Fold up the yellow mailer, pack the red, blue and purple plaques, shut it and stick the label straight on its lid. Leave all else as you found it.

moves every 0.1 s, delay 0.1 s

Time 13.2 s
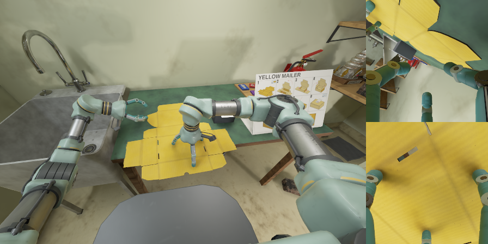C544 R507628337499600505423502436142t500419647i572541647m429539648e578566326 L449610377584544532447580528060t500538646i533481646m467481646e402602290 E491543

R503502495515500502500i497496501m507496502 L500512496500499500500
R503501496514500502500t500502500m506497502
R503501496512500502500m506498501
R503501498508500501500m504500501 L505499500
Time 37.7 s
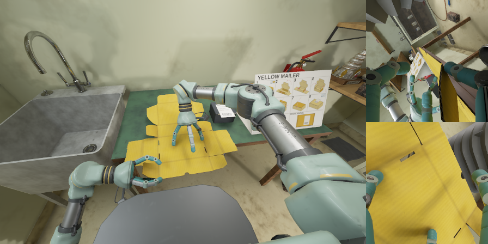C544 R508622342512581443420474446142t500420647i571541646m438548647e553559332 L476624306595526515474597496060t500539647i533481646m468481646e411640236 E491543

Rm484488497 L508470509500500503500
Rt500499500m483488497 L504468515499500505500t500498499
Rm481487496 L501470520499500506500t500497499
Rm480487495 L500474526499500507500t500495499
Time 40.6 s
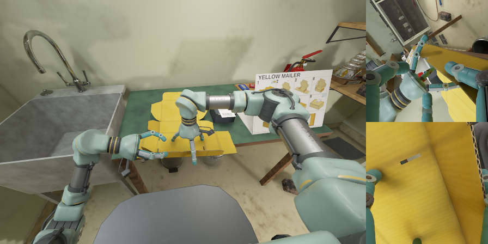C544 R508627338505600492423499436142t500417646i574543645m410530640e573562329 L479608322592538515463593494063t500540647i534480646m466481646e408630262 E491543

R505516496507500505500i495497503m517499507 L489503489500502500500
Rt500504502i494496503m517500507 L476506488500503500500t500499500e484499483
Rm517501506 L465508492e478496482
Rm517502506 L460510503e477492488
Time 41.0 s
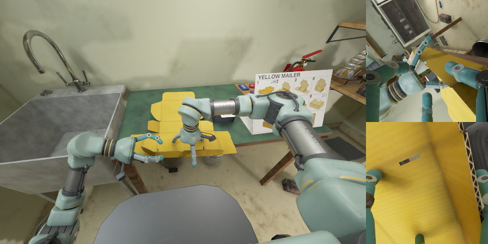C544 R508629337502600504423504436142t500418647i572542646m418531643e576563328 L474609319592537513463593495063t500540647i534480646m466481646e406630259 E491543

Ri496497502m517502506 L466510514e482490498
R505513497m517502506 L485506528
Ri497498502m518502506 L506503535
Rm518503506 L527501534
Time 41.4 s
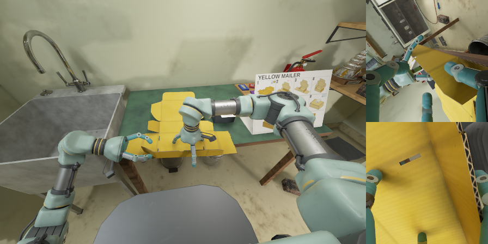C544 R508628337501600504423503436142t500418647i570541647m422534645e578563328 L464612324592537512463593495062t500539647i534480646m466481646e400628257 E491543

Rm519503505 L540500526
Ri498498501m519503505 L547499511
Rt500503501i499499501m519503505 L548499498
Rm518501505 L542499488
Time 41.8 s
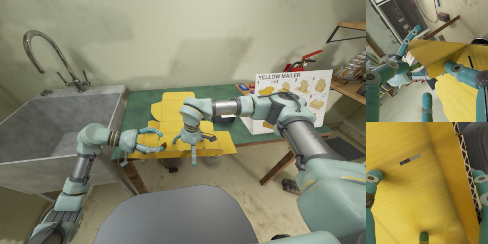C544 R508628337500600505423503437142t500418647i569540648m425537646e578563327 L476612331592538512463593495063t500540647i534480646m466481646e407627266 E491543

Ri500499500m518502505 L530499484502501500500
Rm519503505 L513499486507505502500
Rt500503501m519503505 L497498489514509505500e490495501
R503514497495499499500t500503501m517503504 L482497491522515508500
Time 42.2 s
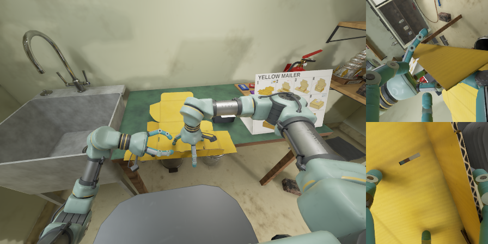C544 R508628337499600505423502436142t500418647i572540647m429540647e578564327 L484612327592538511461592500062t500539647i534480646m466481646e412630266 E491543

L468497489529518510500t500501499i502499500m499499500
Ri497500501 L451497483532517509500t500502499
L438498475532513506500t500502500
L430501465529510501500m499499500e449491443
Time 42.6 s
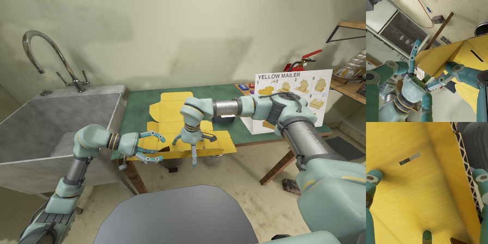C544 R508628337499600505423502437142t500419647i571540647m430541647e578564327 L473612323589544508456582536065t500540646i535480646m465480646e401625265 E491543

L429504457525508498500t500502500i502499500m497498500e456494429
Ri498501501 L432510451521507495500t500502500e464495422
L439517451520506494500e473494421
R503514496t500502501m515502504 L453532460519504494500e487499428
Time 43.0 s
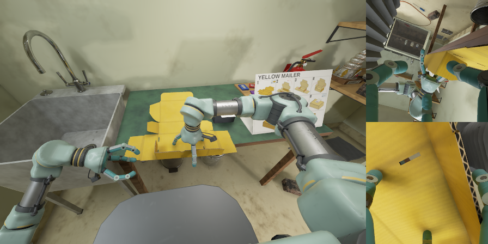C544 R508628338499600505423502437142t500418647i571541647m430541647e579564327 L450613309591539512462570561069t500543646i536479646m463479646e386622245 E491543

L468545472519502494500e501505441
Ri497500501 L482550484517501495500e510509458
Rm514502503 L491544492514500497500e512510473
L496529496
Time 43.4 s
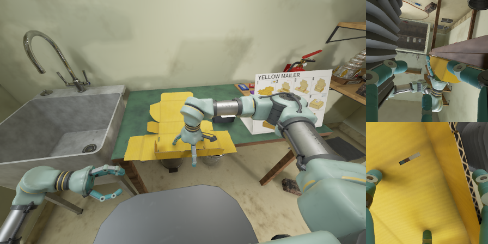C544 R508628338499600505423502437142t500418647i571541647m430541647e579564327 L439627301594529517469558575070t500543646i537479646m463478646e384623223 E491543

hold
L501504499502500500500
Rm513502503
hold
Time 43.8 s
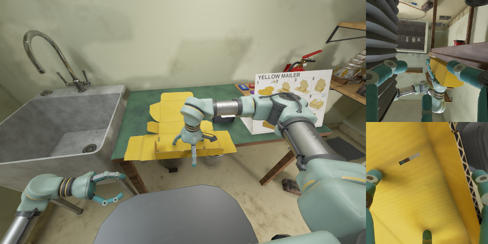C544 R508628338499600505423502437142t500418647i571541647m430541647e579564327 L438632300594527519469554578070t500543646i537479646m463478646e386625220 E491543

Rm513502502 L501499501t500501500i501499500m499500500
L503499505501499501500t500502500i502499500m499499500
L507500511504498502500
Rm512502503 L513501520509497503500
Ri499500500 L519502529514496504500m499500500
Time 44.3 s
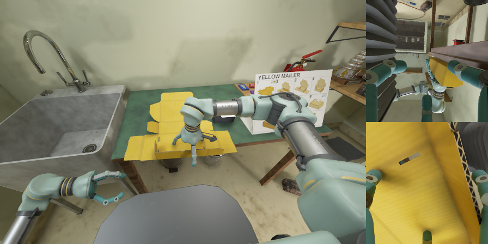C544 R508628338499600505423502437142t500418647i571541647m430541646e579564327 L439632301594528520468552579072t500544646i538478646m462478646e386625220 E491543

L522500533517495505500t500503500i503499500m497499500
L523496533518494506500
L519485525515496506500i502499500
L515473515511498506500
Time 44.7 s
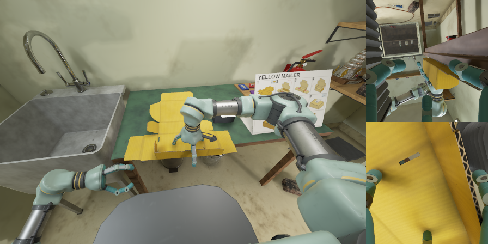C544 R508628338499600505423502437142t500418647i571541646m430541646e578564327 L445633311592528529462537585077t500547646i540477646m460477646e392630225 E491543

L512464508506503506500t500503500i503498500m497498500
Rm511502504 L511460507503508507500t500501500i501499500m499499500e486488533
L513461505500510508500t500506500i504497500m496497500
L516463505498509508500t500503500i501499500m499499500
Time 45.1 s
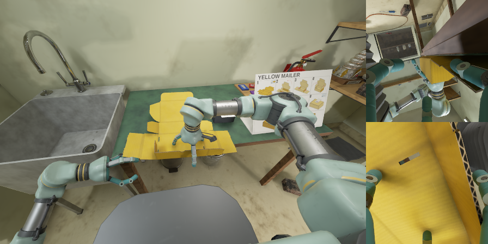C544 R508628338499600505423502437142t500418647i571541646m430541647e578564327 L449623315590531531461526588081t500549646i542476646m458476646e391629232 E491543

L520465506495507508500t500509500i506497500m494497500
Rt500502500m511502502 L523468510493505508500t500504500i501499500m499500500
Rm510502502 L522471518491504508500t500510500i506496500m494497500
Rt500502501 L519475528490504506500t500505500i501499500m499499500
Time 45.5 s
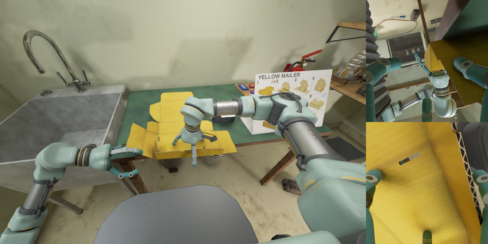C544 R508628338499600505423502437142t500418646i571541646m430541647e579564327 L455612317589540521466526590091t500555646i546474646m454474646e387623246 E491543

Ri499499501 L513480538489504503500t500510500i506497500m494496500
L507485546489503501500t500504500i501500500m499499500
L504489547491502499500t500508500i507496500m493496500
Rt500503501 L502492545494499498500t500503500i501499500m499500500e515485538
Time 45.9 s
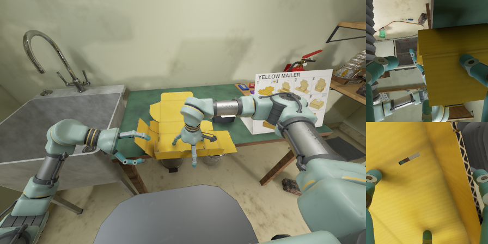C544 R508628337499600505423502437142t500418646i572541646m430541647e579564327 L460605327588547512469535588103t500564646i550471647m450471646e388615265 E491543

L502496541496497497500t500507499i507496500m493496500
Rm509502502 L501499538496495496500t500502500i501500500m499500500
L500503539491494496500t500504500i505498500m493496500
L500507541484494495500t500498501i498501501m499499500
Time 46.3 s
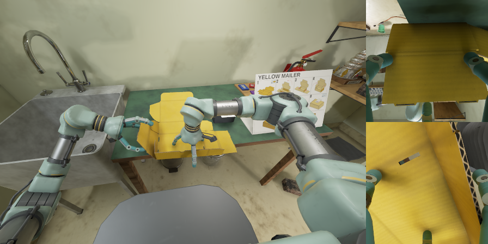C544 R508628337499600505423502436142t500418646i572541646m430541647e579564327 L460604341589545510468542585118t500570646i559466646m446469647e393611275 E491543

Rt500503502i497499502m509501502 L500510542478495494500t500501500i504497500m493496500
L501512541476496493500t500499500i499499501m498499500
L503513536477498493500t500506500i505495501m492495500
L506512530479500492500i504496501
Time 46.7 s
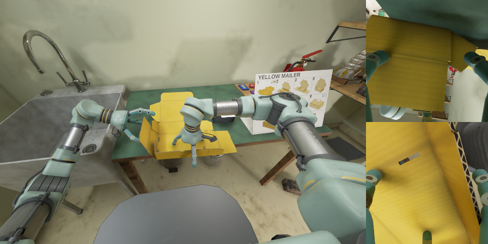C544 R508628337499600505423502436142t500418647i571541647m429541646e578564327 L460607354591541506468561572126t500570646i564464646m441466647e398606285 E491543

Rt500504501 L507510524483501493500m495497500
Ri498500500 L507508518487501494500i497500501
L505505511491501496500i495501502
Rm509501503 L504503506i493502502
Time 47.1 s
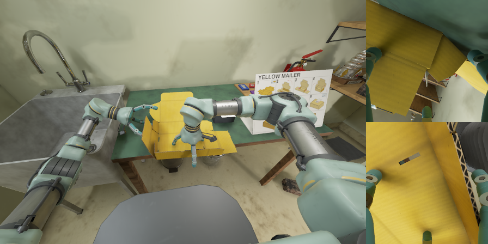C544 R508628337499600505423502436142t500418646i571541647m429541646e578564327 L461610362594534497474577558140t500576647i572460645m435462647e405599295 E491543

Li493502502
Rt500504502 L502499501500499500500i492502502
Li492502502
Li493503502
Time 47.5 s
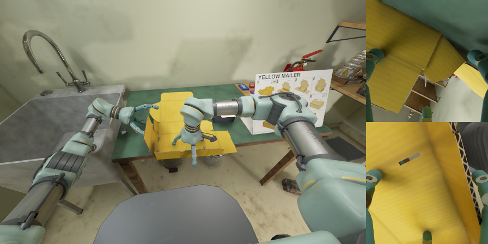C544 R508628337499600505423502436142t500418646i570541647m429541647e578564327 L462611364595532495476580555138t500576647i568460646m434462647e407597297 E491543

Rt500505502i499499500 Li493503502
Ri500499500
Rm508501503 L502500500499500500500t500501500i496502501m499500500
L504501501498501498500i497501501
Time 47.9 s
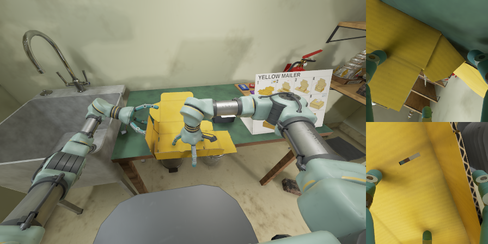C544 R508628337499600505423503436142t500418647i570541647m429541647e578564327 L462611364595532495476580555135t500576647i565462647m434462647e407597297 E491543

L507501502497502496500t500503500i500500501m497499500
L512502503496505493500i501499501
Ri500500501 L515501502496507492500i501499501
Rm508501502 L517498499498509492500i501499500
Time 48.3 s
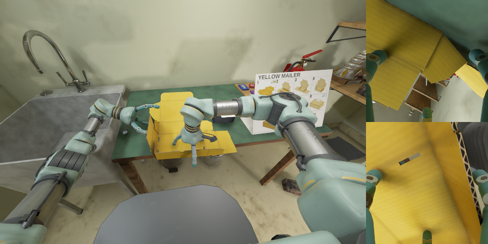C544 R508628337499600505423502436142t500418647i571541646m429541647e579564327 L463611364596528492480582553140t500578647i566462648m432461647e410596299 E491543

L516495494502508493500i501499500
Ri498499501 L513491489505505495500i502499499
Rm508500502 L510488485506500498500t500497501i500499500m502501501
Ri497499501 L508485485503495499500t500485504i485508504m517509505
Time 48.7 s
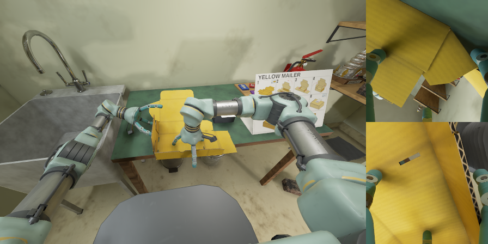C544 R508628337499600505423502436142t500418647i572542646m429541647e578564327 L468610363596520483492583555142t500580646i567461648m431461647e415592303 E491543

L509483486500491501500t500473504i468518504m532518504e489536473
Rm507500502 L512483486497487503500t500465503i457523501m542524500
L515485486497484507500t500471501i461519499m533519497
Rt500506503 L519490485501482513500t500473497i467517492m523513492
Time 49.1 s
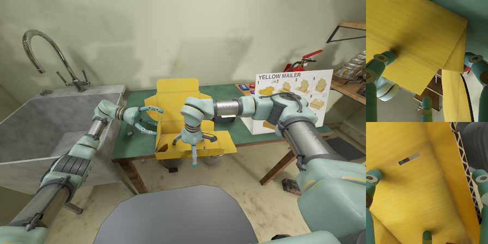C544 R509628337499600505423502436142t500417646i571541647m429541647e579564327 L470606358597522490487582556096t500564650i551473651m460477651e411602295 E491543

L522493482506482518500t500463491i477515487m516509489
L522500481514484524500t500473493i494505493m502501494
Rt500506502i497499501 L518505483517485529500t500485497i508497501m491495501
Rm504498502 L513509488516485533500t500494499i516493505m484492505
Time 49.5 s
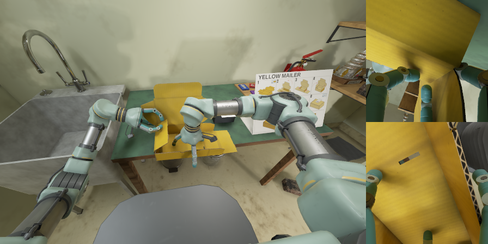C544 R508628337499600505424503436142t500418647i572541646m431543647e579563327 L475605354591540510462574556037t500543646i516489640m485490641e408611287 E491543

Rt500506502 L509511492511483535500t500499500i517493505m485493504e490489503
Rt500506502 L507511495502481534500t500501500i516495504m489494502
Ri499500500m503496502 L502510496494478531500t500501500i513496503m493496501e492466523
L497510495489478526500t500506501i516494503m489494502e488458525
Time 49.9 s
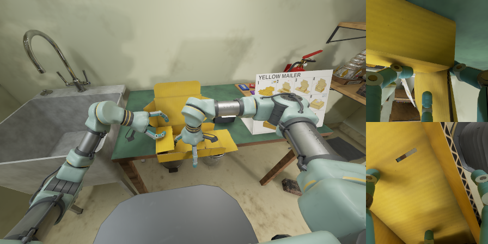C544 R509628337498600505424502435142t500416646i570540647m432544647e580564327 L477609353569564533431547555060t500543647i527482644m468482646e404610285 E491543

Rt500507503m502495502 L494511492486480520500t500501500i509497502m495497501e487455524
L495511489486485515500t500508499i516494501m489494500e489460520
Rt500507503i500501500m501494502 L497510489488489510500t500502499i513497500m495497499e492469514
Ri501501500m501493502 L498509491489493506500t500511500i522492500m489493500e496481509
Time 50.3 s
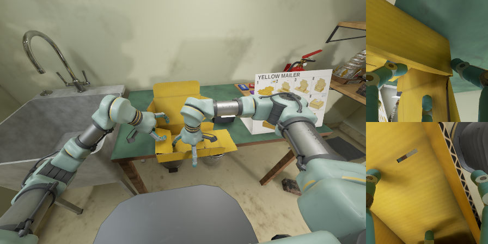C544 R508628337499600505424502435142t500416646i570540647m432545647e579564327 L474612351544582537412533533076t500549647i534476646m459477647e400598292 E491543

Rm500493502 L499509491490496502500t500502500i515497500m497498500e499491504
Rm500492501 L500509491491498500500t500506500i518496499m494497500
Rm499492501 L501508490492499500500t500500499i512501499m499500500
Rt500508502m499491501 L501508490492499500500
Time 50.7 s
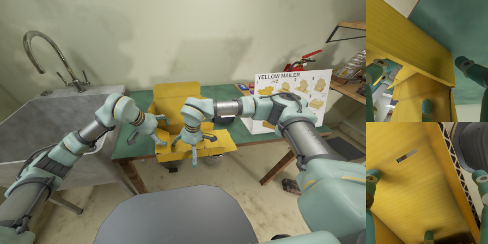C544 R508628337498600505424502435142t500416646i571541647m431544647e578564327 L473614349539587531409533524098t500556647i549468647m451472647e399594295 E491543

L501508489492499500500t500496500i500505500m503502500
Rm498490502 L501508490492499500500i497505500
Rt500509503i500499500 L500508490493499500500t500496501i491507501m504502500
Rm498489502 L500507491493498501500t500498500i496505501m504502500
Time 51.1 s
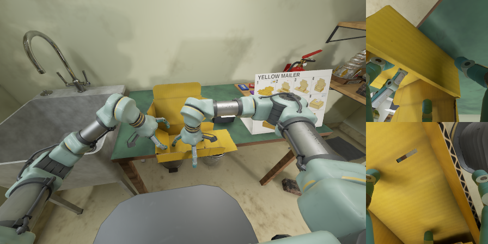C544 R508629337499600505424502435142t500416645i571541647m431544646e578564327 L474617345539589524408535519097t500555647i550468646m452473647e399594294 E491543

Rt500510504 L500507492492497502500i497505501m504502500
Rm499489502 L499506494492495504500i497505500m504502500
Rt500511504 L499506495491494506500t500494500i498505500m504502500
L499505496492494508500t500495500i498505500m504502500e504484511
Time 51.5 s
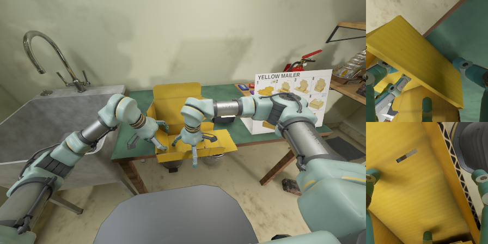C544 R508629337499600504424502435142t500416646i571541647m429542646e578564327 L474619342538591517408536513086t500553647i541472647m456475647e400594295 E491543

Rt500512504m500489501 L499505497491493508500t500491500i498506500m504502500e505480513
L499505497491493509500t500495500i498506500m504502500
Rt500512505 L499505497491493508500t500495500i498506500m504503500
Rt500513505m502489502 L499504498493495507500t500496499i496506499m506503499
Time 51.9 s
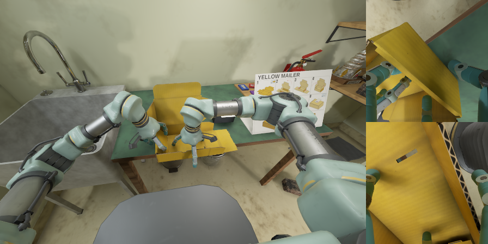C544 R508629337499600505424502435142t500416646i571541647m427542646e578564327 L473620341529595511404529503074t500544647i537474646m461477647e401588299 E491543

Ri500501500 L499504498494496506500t500486497i484513496m518510495
Lt500476493i473520489m529516489
Rt500513504m503489503 L499501500t500503501i503502501m496498501
Rm504489504 Li513497503
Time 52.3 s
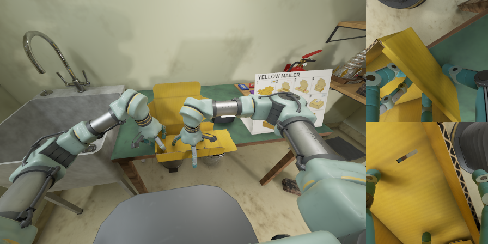C544 R508629337500600505424503435142t500416646i571541647m426541645e578564327 L473621340522597506403523496041t500530644i524483644m478487643e403585301 E491543

Rt500513504m505488504 Li521493505m479489506
Ri500499500 Lt500505501i515496502m492495501
Rm506488504 Li511499501m498499500
Rt500514504
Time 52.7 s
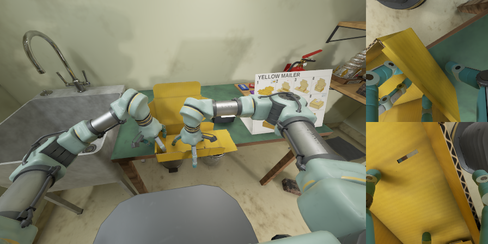C544 R508628337500600505424503435142t500417646i571541647m426541646e578564327 L472621340522597506403522495069t500541647i537477647m463479647e403585301 E491543

Rm507488504 Li504503500
Rt500514505 Lt500499500i504501500m502501500
Rm508488504 L500500499500500501500i497503500
L500501498499499503500t500497500i495503499m503502500
Rt500515505m508488505 L501502497498498506500t500498500i499501500
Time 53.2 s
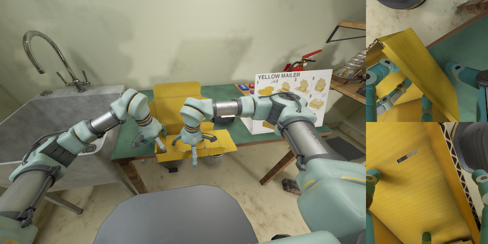C544 R508628337499600505424503435142t500416646i571541646m427541646e578564327 L472621340522597506403522495070t500540647i541476647m465480647e403585301 E491543

Rm509488505 L502503497498497508500t500489497i488508497m513508496e508487509
L502504496497496510500t500480494i477515493m524514491
Rm510487505 L502504495497496510500t500474490i467521486m532519484e510482511
L501504495497496510500t500482493i476515489m524515487e511482511
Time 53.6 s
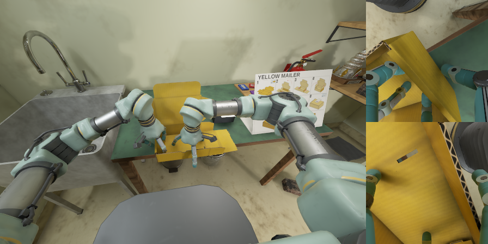C544 R508628337499600505424503435142t500417646i571541646m427542646e578564327 L473622339514599504401514492046t500529644i530481645m475485644e405582303 E491543

L501503495497496510500t500487494i486509493m515510491e511482510
Rm510487505 L500503495497496508500t500485493i495508498m508511495e510487508
Rm511486505 L500503495497497506500t500477489i491512495m513516492
L499503495i486513491m517516488
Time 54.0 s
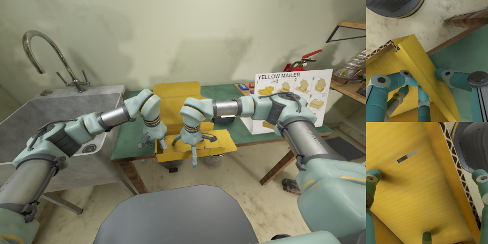C544 R508629337499600505424503435142t500417647i571541646m427542646e578564327 L473623338503600502401503487016t500521642i510490638m493490637e409576306 E491543

Rm511486505 L497504495t500474488i484514489m518517487
Ri500500501m511486505 L497504496t500473487i483514489m518517486
Rt500515504 L498503496t500475488i485513490m515516488
Ri499500501m512485505 L499503496m515515488
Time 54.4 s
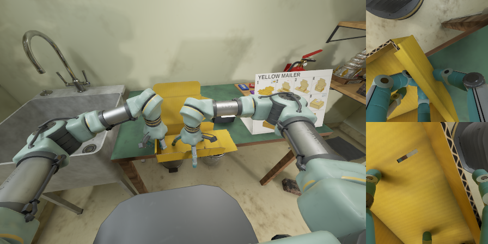C544 R508628337499600505424503435142t500417646i572541646m428542646e578564327 L472623337500600501401501486009t500517643i508492638m497492638e409575307 E491543

L501502497t500481490i487509492m513512490
Rt500516505i497499501 L501501497t500478486i483511487m517514485
L501501497i482512486m518515484
Rm512485505 L501501497t500475484i480513484m520516482
L501500497
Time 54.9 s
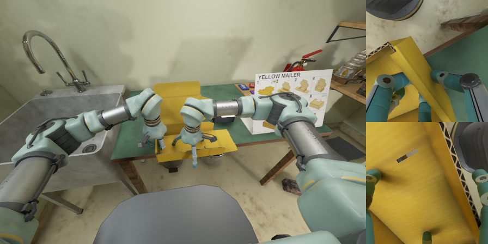C544 R508628337499600505424503435142t500417646i571541647m428542646e578564327 L471622337500600501401500486004t500513643i508494640m498494639e409574307 E491543

Rt500517505m513485505
Li479514484
L501504497
Ri499500500 L501508497m520517481
Rm514484506 L501512497
L500516497
Rt500518505i499500500 L500517496e499506498
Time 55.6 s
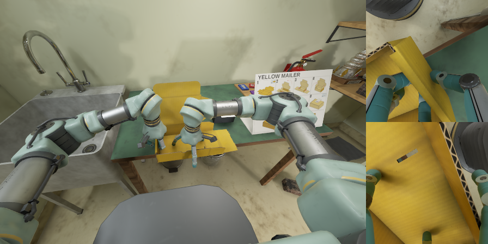C544 R508628337499600505424503435142t500417646i571541647m428541646e578564327 L471623338500600501401500486004t500513643i508493640m498494639e409574307 E491543

Le499503499
L500512497
L501508497t500479488i481514486m519515484
Rt500518506m514484506 L501507497t500490495i491507494m509508493
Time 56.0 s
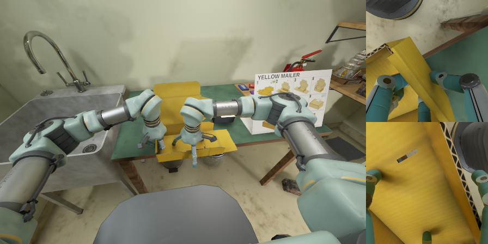C544 R508628337499600505424503435142t500417646i570541647m428541646e578564328 L471623338500600502401500485004t500512642i508493640m498493639e408573308 E491543

Lt500501500i500501500m500501500
Rm515484506 L501507497t500502500i501499500m499499500
Ri501500500 Lt500502500m499499500
Rt500518505 Li499501499
